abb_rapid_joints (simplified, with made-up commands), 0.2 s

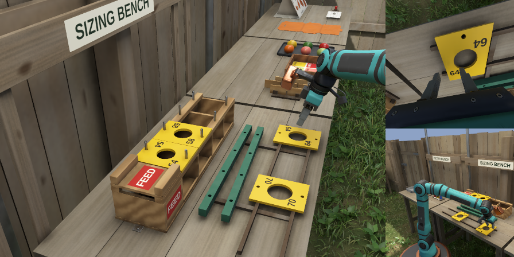R joints 38 2 107 19 64 -70, 599 -341 68, 29 14 -95, -42 91 0, 46. Camera -2 736 718, 64 -59 -50, -69 -73 -2
MoveAbsJ [38.1,1.8,106.7,18.7,63.9,-69.9], v10, fine, tool0;
g_MoveTo 46.2;

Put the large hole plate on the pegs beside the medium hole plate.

MoveAbsJ [38.1,2.1,107.7,18.9,62.7,-70.4], v20, fine, tool0;
